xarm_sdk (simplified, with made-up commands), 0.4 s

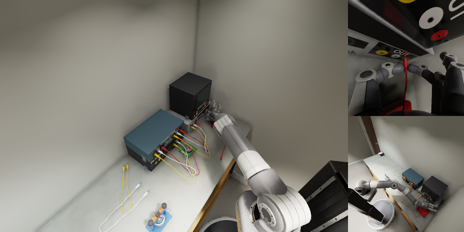R 232 -907 45, 29 -85 -43, -46 -52 72, 7, tips 0 -17 158, 30 94 176, 0 13 162, -30 94 176. Base. Camera 378 271 1017, 10 -74 -67, -99 -13 -1
arm.set_servo_cartesian([231.8, -906.9, 45.3, 121.2, -33.0, 0.4])
arm.set_gripper_position(40)
arm.move_thumb(0.0, -17.0, 157.8)
arm.move_index(30.3, 93.9, 176.1)
arm.move_middle(0.0, 13.5, 161.8)
arm.move_ring(-30.3, 94.3, 176.2)
base.move(0.0, 0.0, 0.0)

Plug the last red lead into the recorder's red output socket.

arm.set_servo_cartesian([221.1, -908.3, 42.1, 122.7, -31.1, -9.0])
arm.set_gripper_position(102)
arm.move_thumb(0.0, -21.6, 157.9)
arm.move_index(30.3, 114.4, 165.1)
arm.move_middle(0.0, 20.0, 160.6)
arm.move_ring(-30.3, 115.0, 164.9)
